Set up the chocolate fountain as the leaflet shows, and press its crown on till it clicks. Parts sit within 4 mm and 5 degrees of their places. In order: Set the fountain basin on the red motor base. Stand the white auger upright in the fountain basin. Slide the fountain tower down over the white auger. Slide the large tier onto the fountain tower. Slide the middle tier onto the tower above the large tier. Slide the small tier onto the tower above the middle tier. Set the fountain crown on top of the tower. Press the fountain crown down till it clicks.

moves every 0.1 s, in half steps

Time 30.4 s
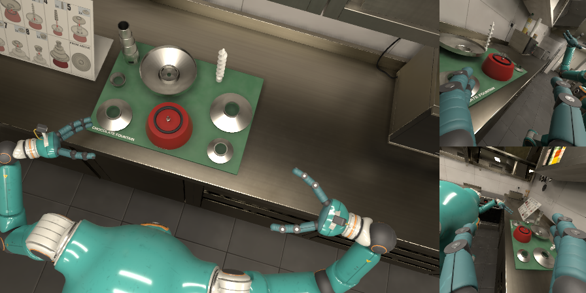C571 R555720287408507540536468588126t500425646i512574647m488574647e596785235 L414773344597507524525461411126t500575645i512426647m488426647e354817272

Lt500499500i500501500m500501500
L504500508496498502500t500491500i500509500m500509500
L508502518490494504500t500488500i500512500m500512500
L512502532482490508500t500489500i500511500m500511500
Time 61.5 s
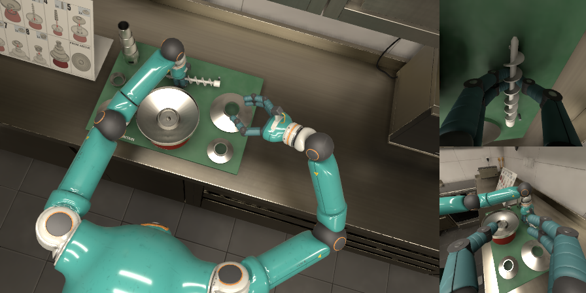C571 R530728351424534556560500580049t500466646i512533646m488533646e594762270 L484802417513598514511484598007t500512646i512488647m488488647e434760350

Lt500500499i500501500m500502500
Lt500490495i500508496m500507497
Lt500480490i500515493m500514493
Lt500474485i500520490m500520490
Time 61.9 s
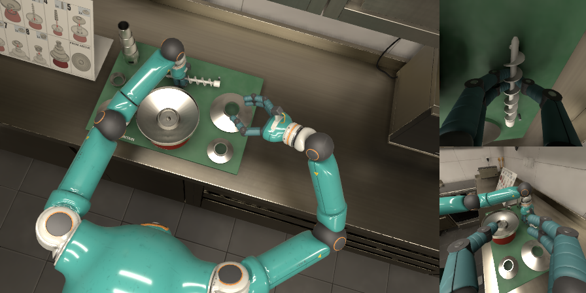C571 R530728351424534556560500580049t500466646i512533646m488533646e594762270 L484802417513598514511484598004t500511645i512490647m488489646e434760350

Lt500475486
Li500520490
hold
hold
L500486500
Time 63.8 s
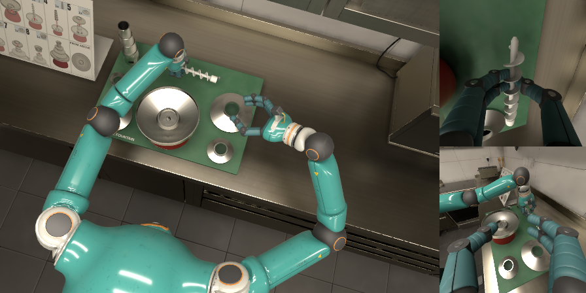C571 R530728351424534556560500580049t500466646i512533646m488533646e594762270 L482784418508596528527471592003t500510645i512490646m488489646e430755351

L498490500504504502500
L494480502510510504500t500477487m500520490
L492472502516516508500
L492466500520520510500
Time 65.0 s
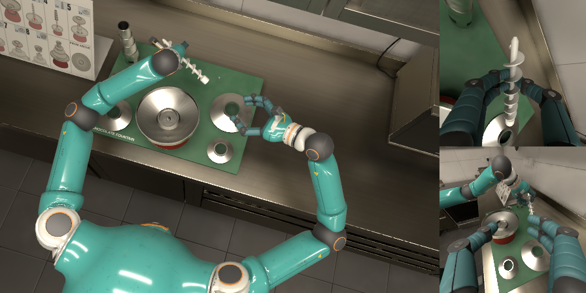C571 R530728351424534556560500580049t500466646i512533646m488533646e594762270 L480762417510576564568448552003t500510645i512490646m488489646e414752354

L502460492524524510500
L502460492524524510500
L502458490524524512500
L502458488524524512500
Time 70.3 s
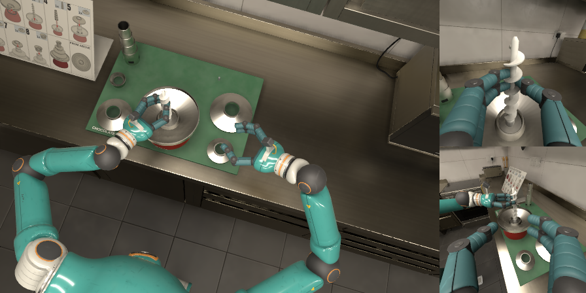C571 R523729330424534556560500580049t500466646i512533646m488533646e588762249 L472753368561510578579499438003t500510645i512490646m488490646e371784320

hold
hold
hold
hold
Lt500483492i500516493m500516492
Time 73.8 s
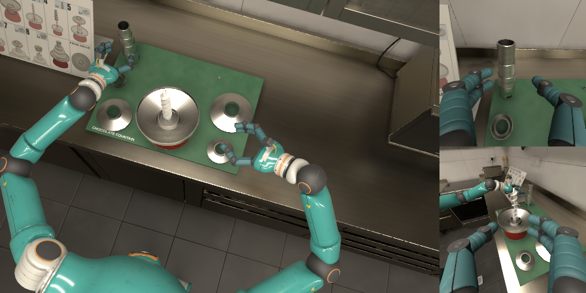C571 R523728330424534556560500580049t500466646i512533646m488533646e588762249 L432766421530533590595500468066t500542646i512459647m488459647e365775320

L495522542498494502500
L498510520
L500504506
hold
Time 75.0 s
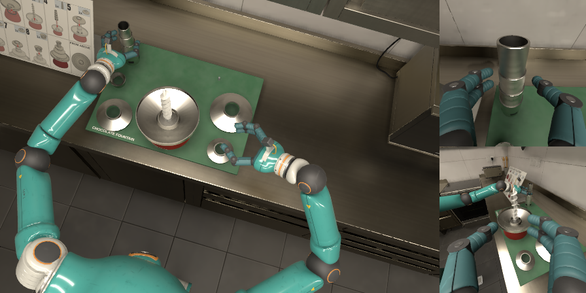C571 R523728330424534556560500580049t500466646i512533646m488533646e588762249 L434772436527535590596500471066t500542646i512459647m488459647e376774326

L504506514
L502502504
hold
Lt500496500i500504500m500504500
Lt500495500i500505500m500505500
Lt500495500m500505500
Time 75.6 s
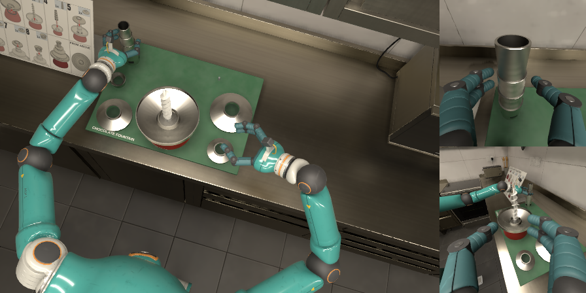C571 R523728330424534556560500580049t500466646i512533646m488533646e588762249 L434773437527535590596500471061t500539646i512462647m488462647e378774326

Lt500495500i500505500m500505500
Lt500495500i500505500m500505500
Lt500495500i500505500m500505500
Lt500495500i500506500m500505500
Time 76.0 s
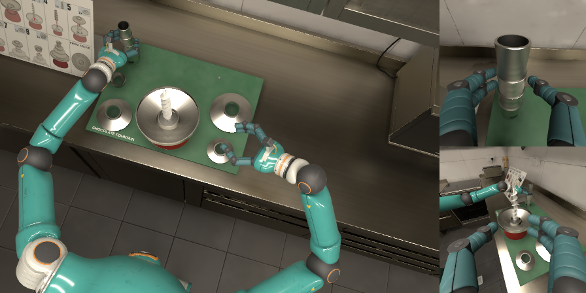C571 R523728330424534556560500580049t500466646i512533646m488533646e588762249 L434773437527535590596500471050t500534646i512467647m488467647e378774326

Lt500495500i500506500m500505500
Lt500495500i500506500m500505500
L500500500t500495500i500500499m500505500
Lt500494499i500505499m500504499
Lt500484495i500513497m500512497
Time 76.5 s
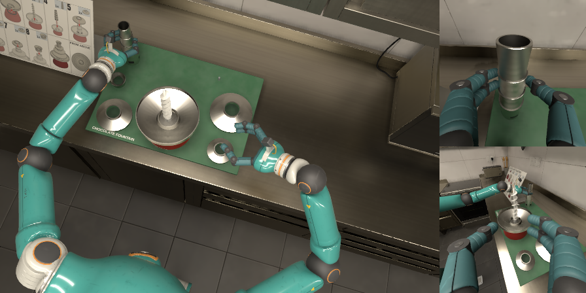C571 R523728330424534556560500580049t500466646i512533646m488533646e588762249 L434773437527535590596500471042t500529646i512470647m488470647e378774326

Lt500475491i500521494m500520494
Lt500473489i500522493m500521493
Lt500473489i500523493m500523493
hold
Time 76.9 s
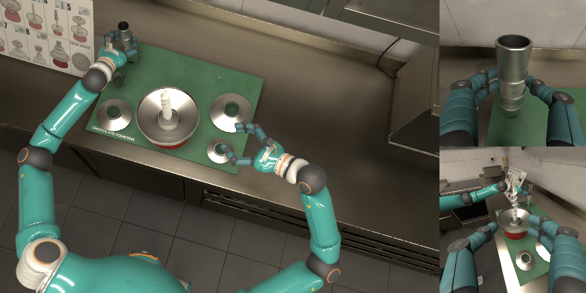C571 R523728330424534556560500580049t500466646i512533646m488533646e588762249 L434773437527535590596500471039t500527645i512472647m488471646e378774326

Lt500474490
hold
hold
L500484500
L500468498
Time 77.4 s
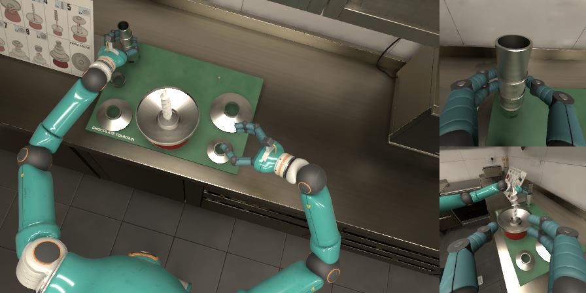C571 R523729331424534556560500580049t500466646i512533646m488533646e588762249 L434771437527535590596500471039t500527645i512472647m488471646e378773326

L500448492502508500500
L502440486500514500500
L502446484500514500500
L504462486500510500500
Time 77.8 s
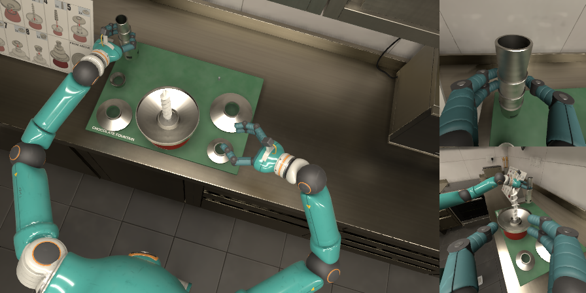C571 R523728330424534556560500580049t500466646i512533646m488533646e588762249 L435760434535535587593500463039t500527645i512472647m488471646e375767327

L504478492500506500500
hold
hold
hold
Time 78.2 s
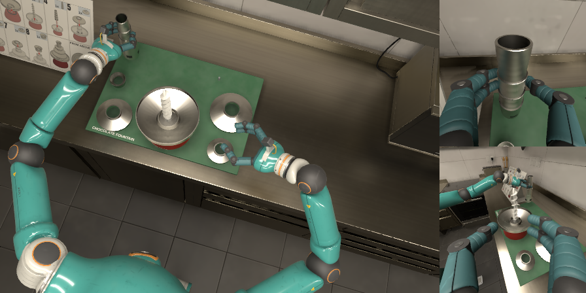C571 R523728330424534556560500580049t500466646i512533646m488533646e588762249 L436758433536535586592500461039t500527645i512472647m488471646e374766327

hold
hold
L502482490500504500500
L504460478500510500500
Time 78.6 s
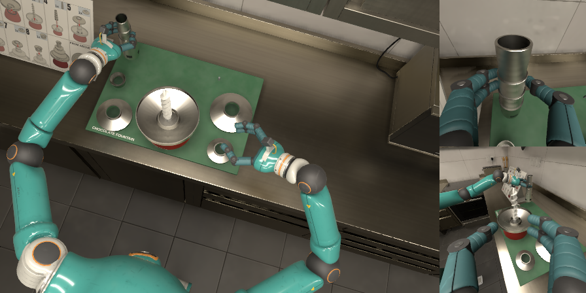C571 R523729331424534556560500580049t500466646i512533646m488533646e588762249 L436756432538535586591500459039t500527645i512472647m488471646e374765327

L509438462500518500500
L513428452498524502500e484472498
L515420444498526502500e486470498
L517420440500526500500e482466496
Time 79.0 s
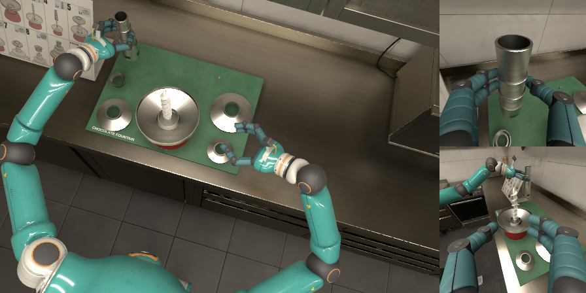C571 R523729330424534556560500580049t500466646i512533646m488533646e588762249 L439740421552536577583500444039t500527645i512472647m488471646e370759326

L517418438500526500500e486464496
L517424438498526500500
L521422436500528500500
L525426436500528502500
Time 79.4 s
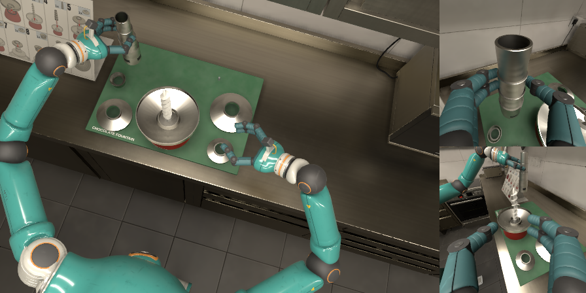C571 R523728330424534556560500580049t500466646i512533646m488533646e588762249 L444723407567536565570501428039t500527645i512472647m488471646e368752326

L529426434498528502500
L533430434498526500500
L537432434500526500500
L541436435500528500500
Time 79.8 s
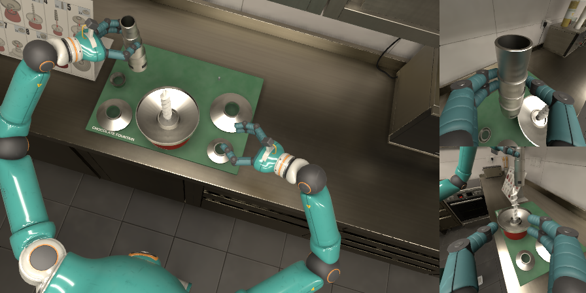C571 R523728330424534556560500580049t500466646i512533646m488533646e588762249 L452708391579536550553501415039t500527645i512472647m488471646e372744327

L547440435500528500500
L551446435500526502500
L553456439498524502500
L553466443500524500500
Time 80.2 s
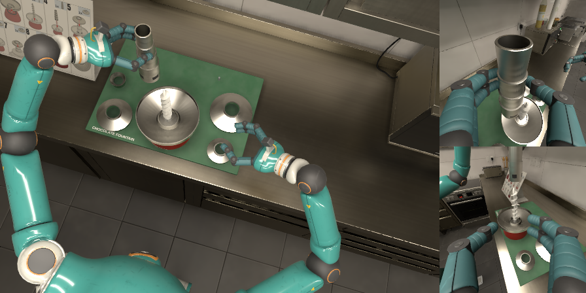C571 R523728330424534556560500580049t500466646i512533646m488533646e588762249 L463697377587537533535500406039t500527645i512472647m488471646e380737329

L547482453500520500500
L541496463500516500500
L530512472500514500500
L518522482500510500500
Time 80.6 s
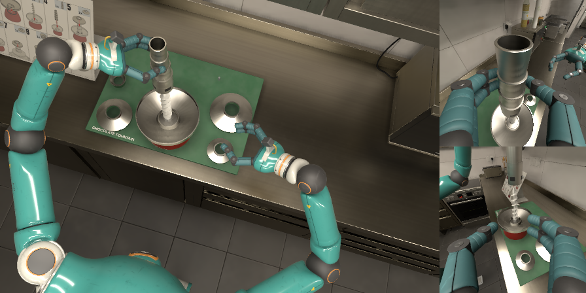C571 R523728330424534556560500580049t500466646i512533646m488533646e588762249 L472698369590538523524501403039t500527645i512472647m488471646e385736330

L508516492
hold
hold
hold
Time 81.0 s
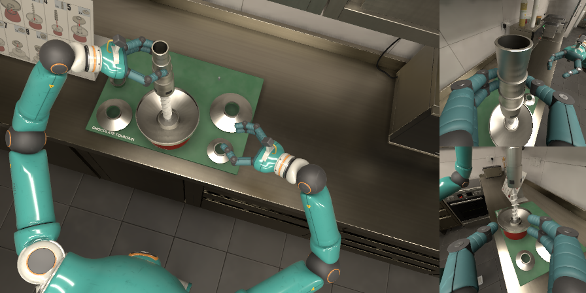C571 R523728330424534556560500580049t500466646i512533646m488533646e588762249 L472699369590537522523501403039t500527645i512472647m488471646e385738331

hold
L498510496
L498522490
L498526494
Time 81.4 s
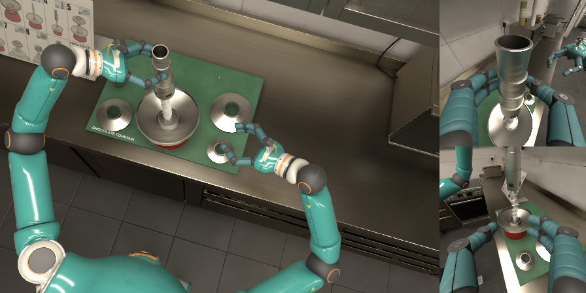C571 R523728330424534556560500580049t500466646i512533646m488533646e588762249 L472702368590538522523501403039t500527645i512472647m488471646e384740330

L498526498
L500530500
L500536498
L500548498e490540500
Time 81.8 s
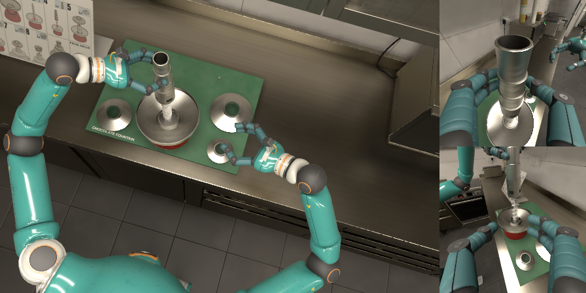C571 R523728330424534556560500580049t500466646i512533646m488533646e588762249 L472710368590538522523501403039t500527645i512472647m488471646e380745330

L498558500e482550496
L498568500498502500500
L498568498
L500570498
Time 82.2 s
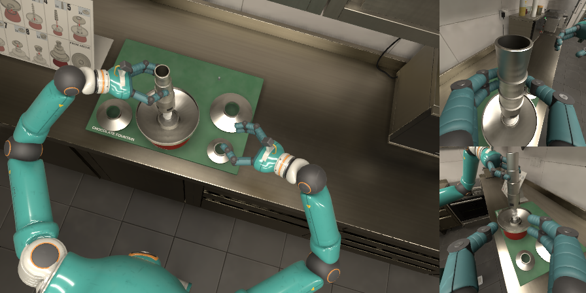C571 R523728330424534556560500580049t500466646i512533646m488533646e588762249 L472725367590538521523500403039t500527645i512472647m488471646e376756329

L500570498
L500570498500500498500
L498566498
L498556500
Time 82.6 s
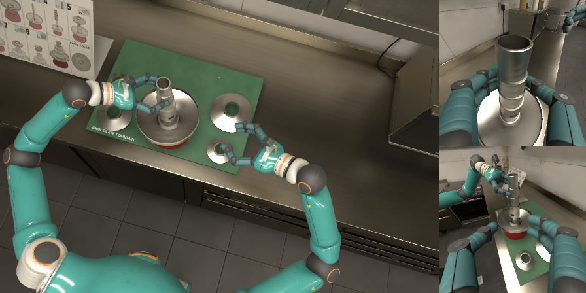C571 R523728330424534556560500580049t500466646i512533646m488533646e588762249 L472740367590537521523500403039t500527645i512472647m488471646e371766326

L500542500
L500522498
hold
hold
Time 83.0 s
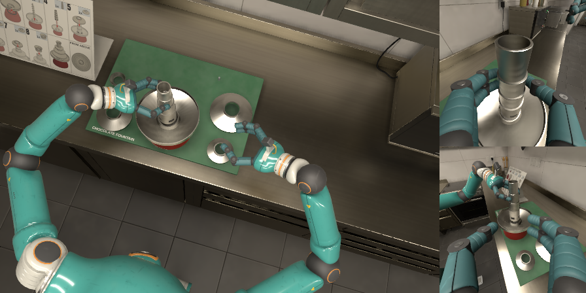C571 R523728330424534556560500580049t500466646i512533646m488533646e588762249 L472745367590537521523500403039t500527645i512472647m488471646e370770324

hold
hold
L502506502500500502500
L504514504
L502516502
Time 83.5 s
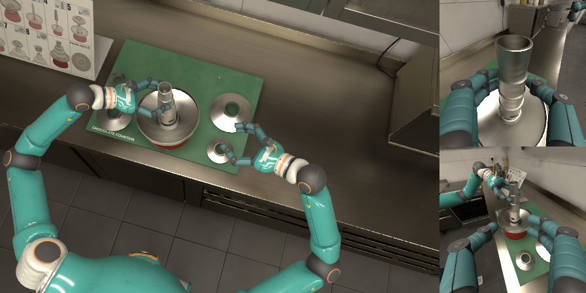C571 R523728330424534556560500580049t500466646i512533646m488533646e588762249 L472746368590538521523501403039t500527645i512472647m488471646e370770324

L500516500
L500516500
L500516500
L500516500
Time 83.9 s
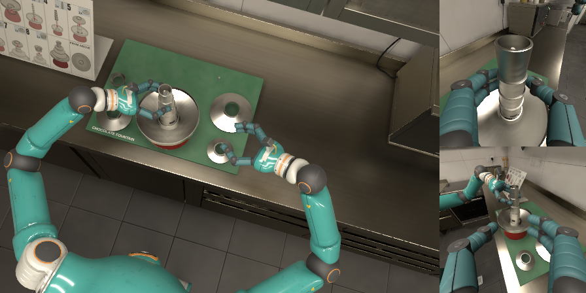C571 R523728330424534556560500580049t500466646i512533646m488533646e588762249 L473750368590538521523501403039t500527645i512472647m488471646e369772324

L500514498
L500508498
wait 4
Lt500487496i500512497m500512497
Lt500501500i500501500m500501500
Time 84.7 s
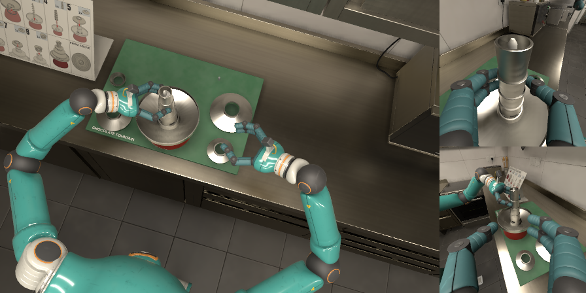C571 R523728330424534556560500580049t500466646i512533646m488533646e588762249 L472752368590538521523501403039t500528645i512472647m488471646e369773323

L500502500t500501500i500499500m500499500
Lt500502500i500497500m500497500
Lt500503500i500496500m500496500
Lt500508500i500492500m500492500
